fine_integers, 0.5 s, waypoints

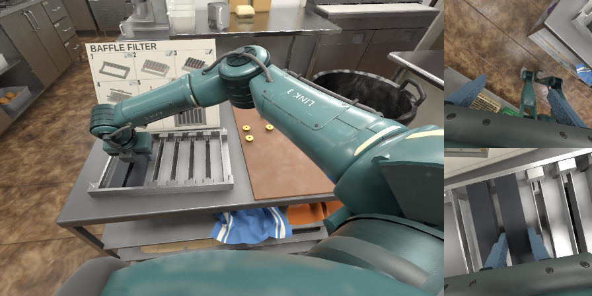R 569 -30 34, 31 -16 -94, -44 -90 0, 35. L 337 277 239, 0 1 -100, 0 -100 -1, 110. Base. Head -30 46. Camera 99 -40 491, 60 -35 -72, -50 -87 0
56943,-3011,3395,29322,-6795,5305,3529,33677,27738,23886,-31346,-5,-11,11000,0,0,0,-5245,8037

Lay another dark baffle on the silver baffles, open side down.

56912,-3071,3130,29353,-6830,5245,5029,33662,27744,23894,-31347,-5,-14,11000,2,18,-1,-5240,8036
